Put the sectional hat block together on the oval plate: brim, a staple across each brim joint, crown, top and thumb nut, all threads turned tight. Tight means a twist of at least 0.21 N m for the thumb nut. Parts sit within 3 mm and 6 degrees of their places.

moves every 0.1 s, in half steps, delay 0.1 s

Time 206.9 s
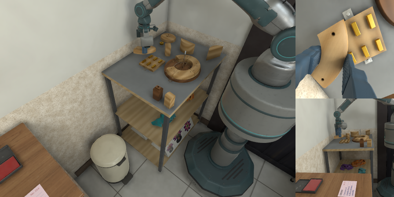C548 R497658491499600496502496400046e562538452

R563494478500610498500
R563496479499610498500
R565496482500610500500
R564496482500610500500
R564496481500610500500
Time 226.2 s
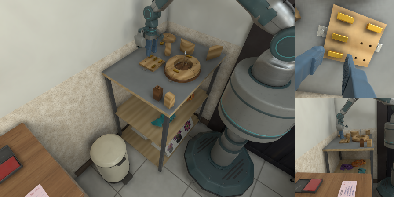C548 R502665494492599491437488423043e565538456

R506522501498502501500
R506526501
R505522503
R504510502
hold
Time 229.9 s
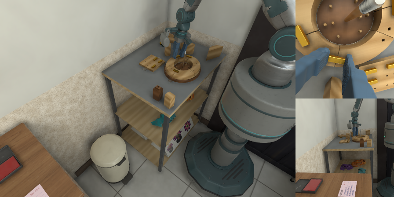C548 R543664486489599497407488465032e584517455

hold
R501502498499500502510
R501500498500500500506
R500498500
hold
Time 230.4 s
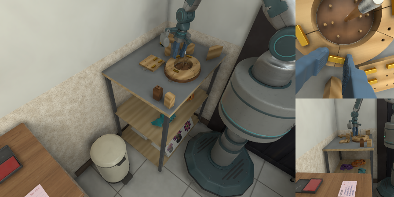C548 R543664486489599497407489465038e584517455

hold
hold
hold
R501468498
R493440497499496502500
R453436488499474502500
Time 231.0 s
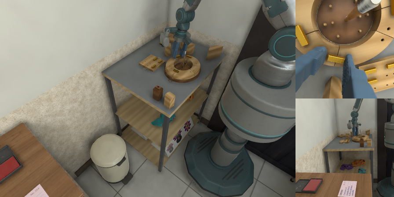C548 R543662486489599497407489465039e584516454

R411462480500448500504
R385500477500436500500
R392532478499438502500
R427554483499458502500
R466560492499478501500
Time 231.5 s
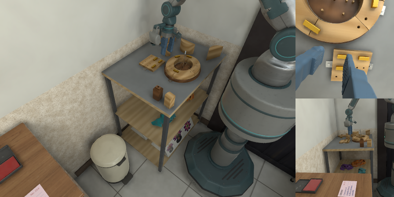C548 R524655483491599493425488435043e576520450

R493540495
R502514499
hold
R503496500501500502500
R503498500
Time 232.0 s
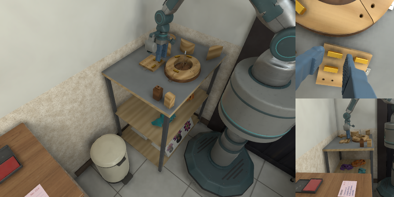C548 R517665481492599491436488424043e570527451

hold
R503500500
R503510500
R504522502500498500500
R505526503
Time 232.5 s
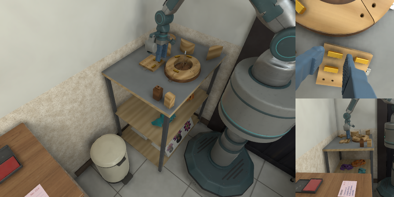C548 R517666481491599491436488424043e570527452

R505522503
R504512502
hold
hold
R502498499500500500481
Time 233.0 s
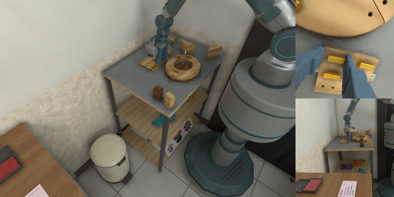C548 R517671482491599491437488423042e568531453

hold
hold
hold
hold
hold
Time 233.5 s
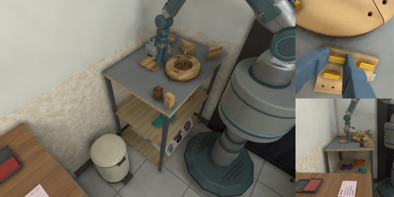C548 R517671482492599491437488423032e568531453

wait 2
R503472500
R504440499
R504402499
R510380497500498500500
R517370496500494500500
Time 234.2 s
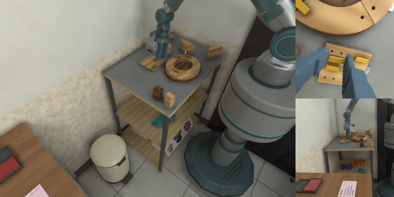C548 R517661481491599491437488423032e572523450

R532376492499490498500
R565408479499480498500
R597444470499470498500
R619474461499462498500
R626490461499460498500
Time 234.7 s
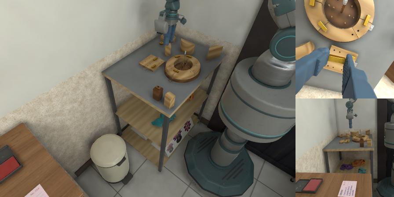C548 R530635478492599491448488415032e589505441

R630498460499458498500
R631502460499458498500
R624516460499460498500
R610536464500464498500
R579572474500476498500
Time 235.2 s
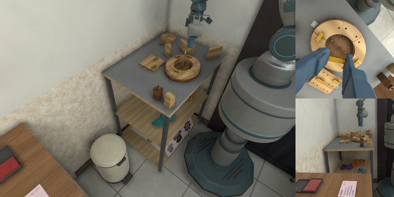C548 R559634469496599489478488403032e605495435

R546602484500486498500
R521604492
R510582497
R506542498
R504512498
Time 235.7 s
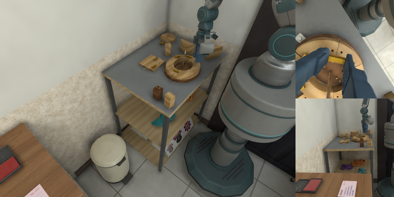C548 R573657464499599488494488401032e596504447

R502498498
hold
R500498498500498500500
hold
R502500500500496500500
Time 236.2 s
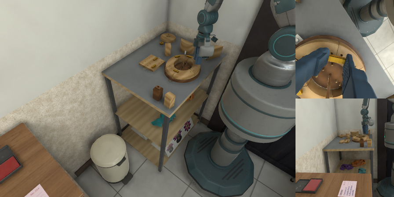C548 R573659464499599488494488401032e595505449

R504504500500492500500
R504506500500492500500
R502506500
R500508500
R500510498
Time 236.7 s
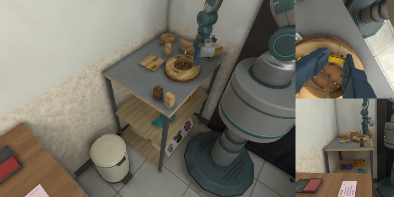C548 R574660464499599488499488401032e594506450

R502514498
R502516498
R502512500
hold
hold
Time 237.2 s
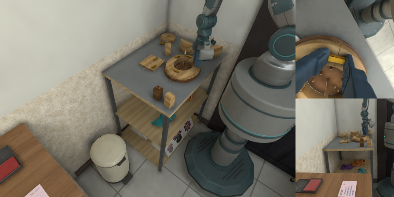C548 R574664464499599489499489401032e592509452

R502500498500500500510
R502498498500500500506
hold
hold
hold
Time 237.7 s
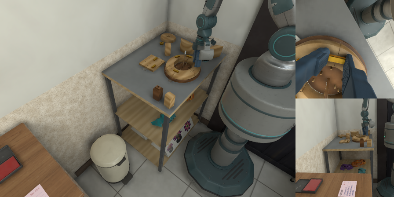C548 R574664464499599489499489401032e592509451

hold
hold
hold
R502468498
R500434498
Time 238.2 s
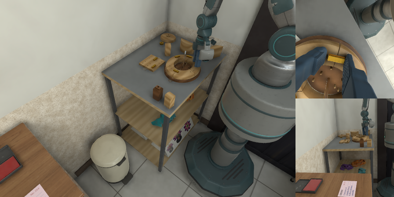C548 R574664464499599489499489401038e592509451

R490398502500504500500
R476386508500508500504
R446390519498516500500
R417410529498524500500
R394436539498532500500
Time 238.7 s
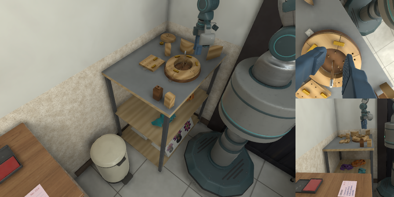C548 R568641466498599489493489401041e604496437

R382460542500536500500
R378480544500538500500
R375494543500538500500
R377512543499536503500
R381532541500536504500
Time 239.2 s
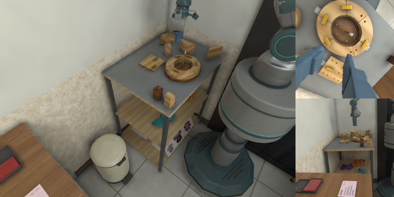C548 R542631476496599489466489407043e594502439

R394558537502532504500
R408580532501528502500
R431602525501522502500
R453612516501516504500
R476604508501508504500
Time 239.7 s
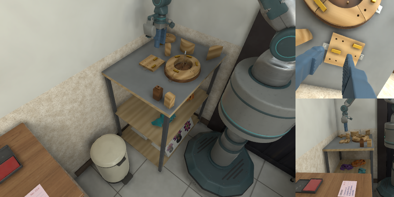C548 R513647486493599490440488421043e575521449

R492582503
R498546501
R503516500
hold
hold
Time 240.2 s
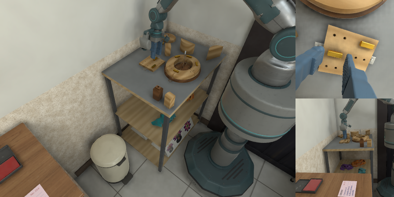C548 R509665487492599490437487423043e568532454

R503512500502502499500
R506524501
R506528501
R505522503501500502500
R504512502
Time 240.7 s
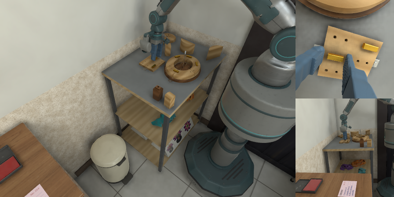C548 R510669488492599491436488424043e566535455

hold
hold
R503498500500500500481
hold
hold
hold
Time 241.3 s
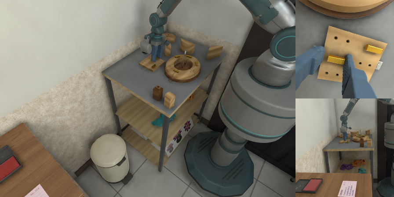C548 R510671488492599492436488424042e566536455

hold
hold
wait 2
R502474499
R506450495498496501500
R522430477498478501500
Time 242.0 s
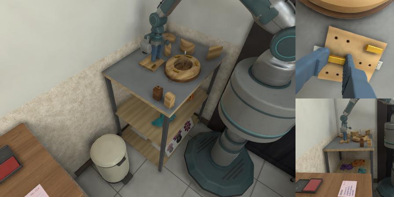C548 R510670488492599492436488424033e566535455

R543430452500454500500
R563446430500432500500
R576472416499418498500
R581492409499412498500
R579502412500416498500
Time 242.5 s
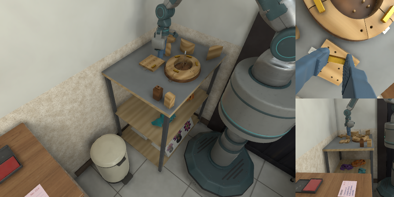C548 R521656475495599489475488404033e574519447

R564510428500432498500
R547516449498450498500
R525510474498472498500
R511502490
hold
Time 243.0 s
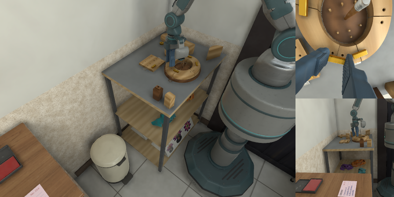C548 R535659459503599489528489405033e576514440

hold
R504504501
R504512499501500503500
R504516499
R503514499
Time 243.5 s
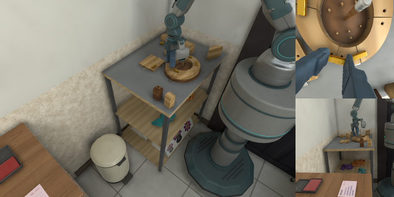C548 R535660459503599489529489405033e575515441

R502514501
R503514499
R503508499
hold
hold
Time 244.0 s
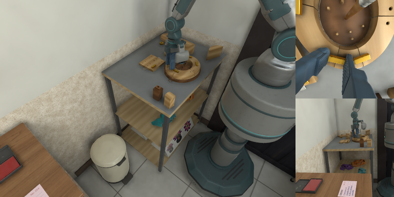C548 R535664459502599490529490405033e573517441

R503500499500500500510
R503498499500500500506
hold
hold
hold
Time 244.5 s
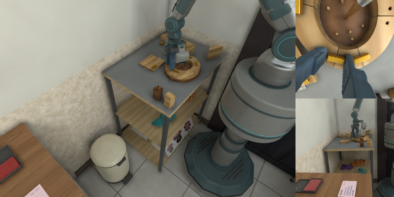C548 R535664459502600490529490405038e573517441

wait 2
R503470499
R498442499500506500500
R470428509500532500500
R438438519498562499504
R410462530498588500500
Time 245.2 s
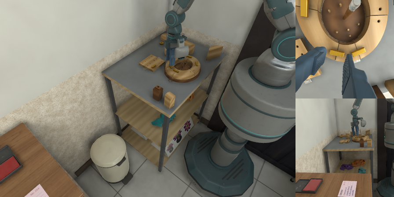C548 R533655459501600490520490403039e577512438

R399492534498598500500
R404528531498594502500
R418556527499582502500
R448570517499554503500
R477564508501526502500
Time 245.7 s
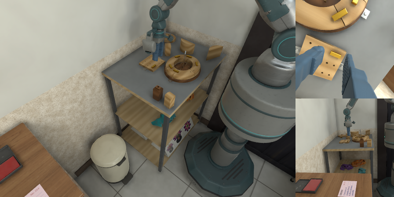C548 R510656467494599490445488417043e569521442

R496538501
R502512499
hold
hold
R504510499500500503500
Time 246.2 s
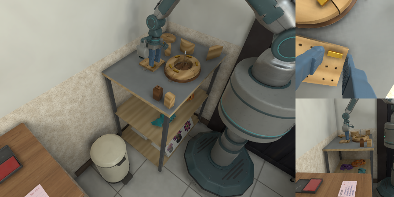C548 R506665468492599491436488424043e564528444

R506524501
R506528501
R504522502
R506512501
hold
